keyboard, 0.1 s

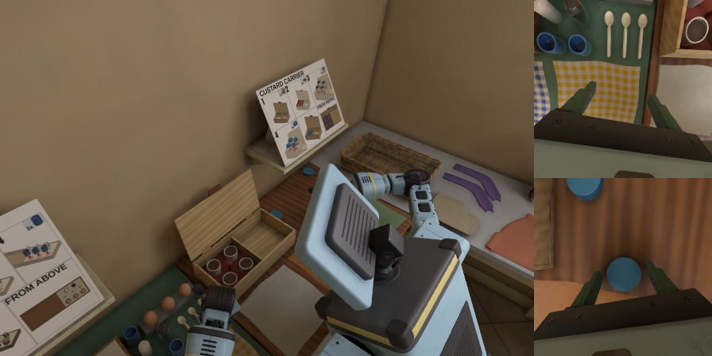R 210 1115 1023, -34 93 15, 40 0 92, 76. L -145 992 485, -13 98 17, 79 0 62, 91. Base. Camera 1141, 0 65 76, 100 0 0

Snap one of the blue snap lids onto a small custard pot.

R> a1 f3 s1
